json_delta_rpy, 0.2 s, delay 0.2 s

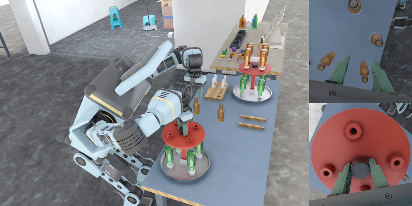R 456 -125 227, 0 0 -100, -66 76 0, 35. L 454 198 220, 0 0 -100, -98 19 0, 44. Base. Camera 701 -1032 995, -32 78 -54, 94 31 -11

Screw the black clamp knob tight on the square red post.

{"right": {"position": {"x": -0.1, "y": -0.4, "z": -0.1}, "rotation": {"roll": 0.3, "pitch": 0.0, "yaw": -23.5}, "grip": 0.26}}
